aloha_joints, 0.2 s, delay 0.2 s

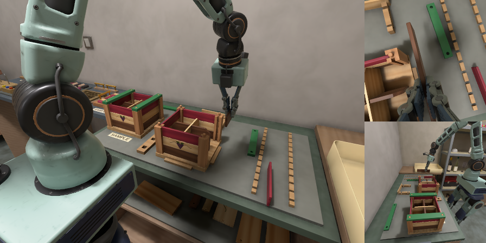R joints 20 17 -14 116 19 34 -47, 461 -236 217, 28 -5 -96, -1 -100 5, 6. Torso joints 417. Base. Camera -140 -348 496, 78 40 -48, 45 -90 -1
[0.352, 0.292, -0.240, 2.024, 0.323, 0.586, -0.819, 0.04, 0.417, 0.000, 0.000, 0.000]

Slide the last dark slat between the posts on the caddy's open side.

[0.318, 0.192, -0.212, 2.195, 0.342, 0.536, -0.800, 0.03, 0.417, 0.000, 0.000, 0.000]
